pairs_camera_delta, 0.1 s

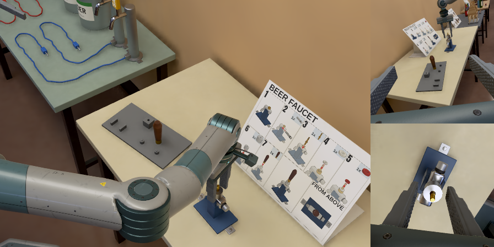R 92 193 1309, -1 68 73, -62 57 -54, 49. L -579 -313 1492, 87 45 -20, -48 70 -53, 128. Base. Camera 1209, 0 -68 -73

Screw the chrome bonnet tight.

R: position x=+0 y=+0 z=+0 rotation rx=+0.0 ry=+0.1 rz=+0.2 | L: position x=+0 y=+0 z=+0 | base forward=+0 left=+0 turn_left=+0.0
